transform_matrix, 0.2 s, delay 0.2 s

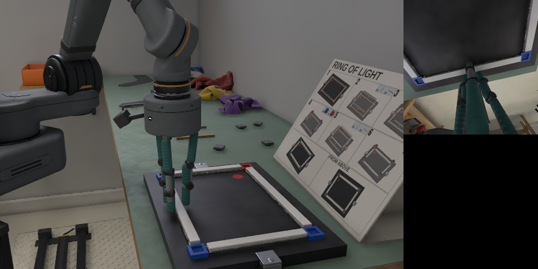R 135 -372 42, 1 0 -100, -26 -97 0, 26. Base. Camera -425 -749 381, 83 47 -30, 50 -87 0
matrix: 0.966 -0.258 0.005 0.135 -0.258 -0.966 -0.001 -0.372 0.006 0.000 -1.000 0.042; gripper: 0.026
base: 0.000 0.000 0.000

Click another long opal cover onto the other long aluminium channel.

matrix: 0.966 -0.258 0.004 0.135 -0.258 -0.966 -0.002 -0.372 0.004 0.001 -1.000 0.033; gripper: 0.017
